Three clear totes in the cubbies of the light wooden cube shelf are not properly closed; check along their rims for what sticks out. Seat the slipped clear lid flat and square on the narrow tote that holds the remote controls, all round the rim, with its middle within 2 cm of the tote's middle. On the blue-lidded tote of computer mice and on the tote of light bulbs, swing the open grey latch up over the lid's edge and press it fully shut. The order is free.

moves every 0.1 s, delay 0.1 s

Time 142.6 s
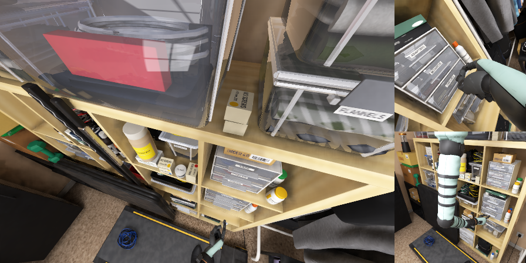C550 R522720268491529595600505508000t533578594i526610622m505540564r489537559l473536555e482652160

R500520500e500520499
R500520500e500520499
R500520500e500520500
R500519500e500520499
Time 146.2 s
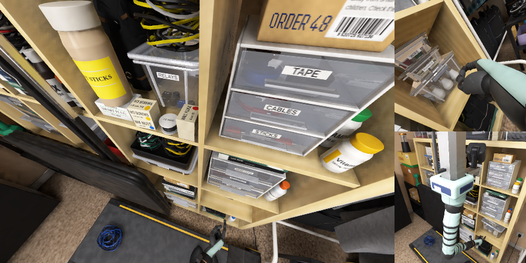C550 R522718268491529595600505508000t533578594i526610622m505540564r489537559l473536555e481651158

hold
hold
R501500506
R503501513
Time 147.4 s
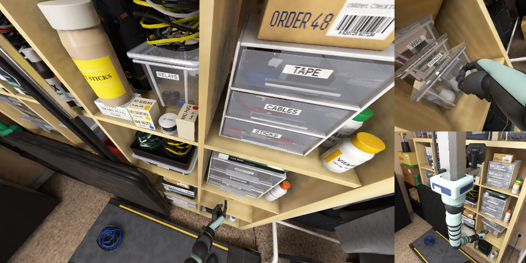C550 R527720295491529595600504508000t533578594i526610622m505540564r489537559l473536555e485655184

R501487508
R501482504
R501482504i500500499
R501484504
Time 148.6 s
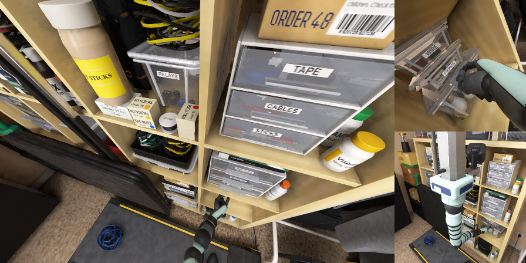C550 R530708303492529595600504507000t533578594i526610621m505540564r489537559l473536555e486655185

hold
hold
R499500502i500502499
R497500496
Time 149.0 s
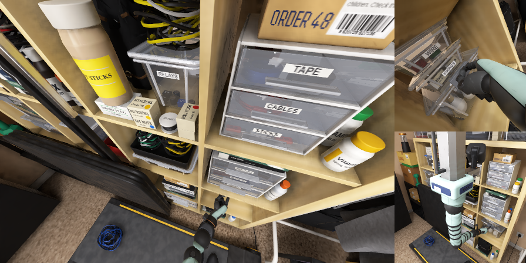C550 R530708303492529595600504507000t533578594i526609622m505540564r489537559l473536555e486655185

R493501486
R489503474
R486505465
R485506461i500499500
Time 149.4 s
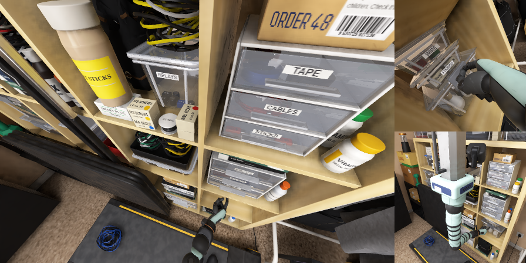C550 R527709297491529595600504508000t533578594i527611621m505540564r489537559l473536555e484655178

R484507460
R485508460
R489506469
R493504480
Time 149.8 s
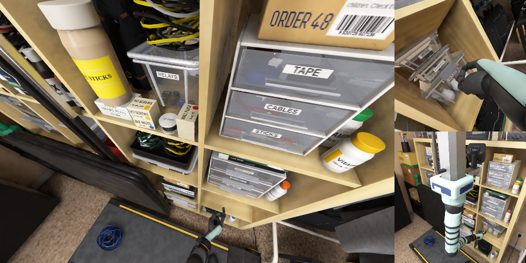C550 R520711279491529595600505508000t533578594i526610621m505540564r489537559l473536555e485653163

R496501492
hold
hold
hold
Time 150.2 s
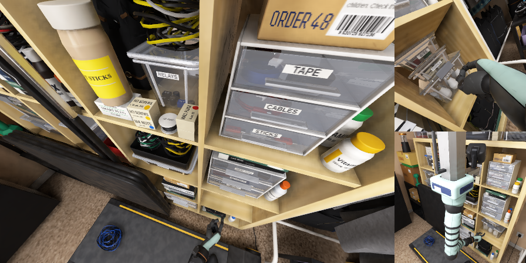C550 R518712274491529595600505508000t533578594i526610621m505540564r489537559l473536555e486652159

hold
hold
R499501500
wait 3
Rt500498502
Rt499485515i500499501m500498511r500498505l500499500
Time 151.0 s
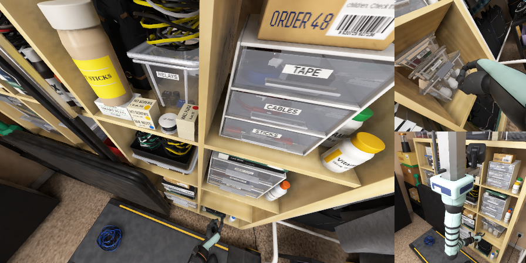C550 R518713274491529595600505508000t533578594i526610621m505540564r489537559l473536555e487652159

Rt493453531i500498502m500510540r501499527l501495513
Rt487427528i499493504m500541557r499521555l499506540
Rt486433515i500496503m500565547r496556557l493540553
Rt488451500m500556522r495569535l486569534
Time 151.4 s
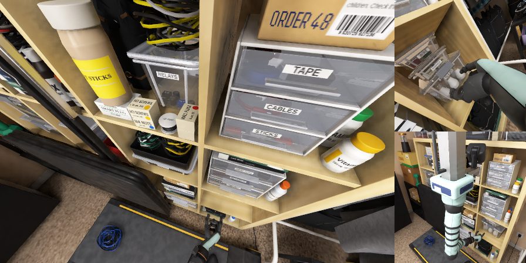C550 R518713274491529595600505508044t524524627i526606624m505560615r489543601l474534583e487652160

Rt493475496r496549509l488556510
Rm500511499l493531494
Rr499507498l498510496
hold
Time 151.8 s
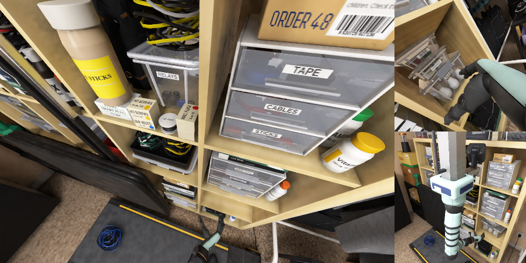C550 R518713274491529595600505508096t515489623i526604625m505605626r484603622l461599605e487652160

hold
Rr500501500
hold
hold
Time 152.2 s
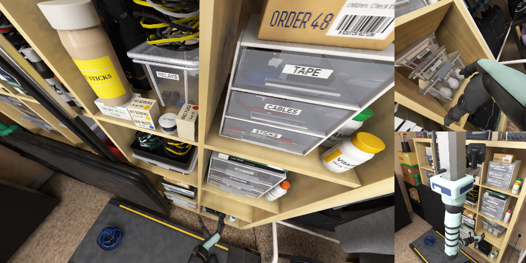C550 R518713274491529595600505508096t515488623i526604625m505606625r484606622l461600604e487652159

hold
hold
hold
hold
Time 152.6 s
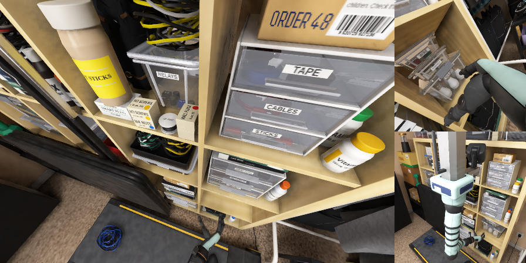C550 R518713274491529595600505508096t515488623i526604625m505606625r484606622l461600604e487652159

done
